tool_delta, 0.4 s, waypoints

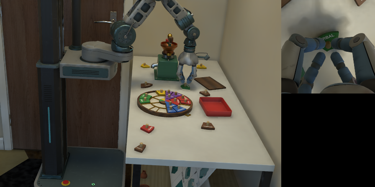R 289 735 1907, 0 100 0, -80 0 -60, 23, tips 0 -21 158, 21 0 157, 0 21 157, -21 0 157. Base. Camera 783, 2 40 92, 100 -6 0

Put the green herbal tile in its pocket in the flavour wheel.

R501501507500500500494t500505500i496500500m500496500r505500500
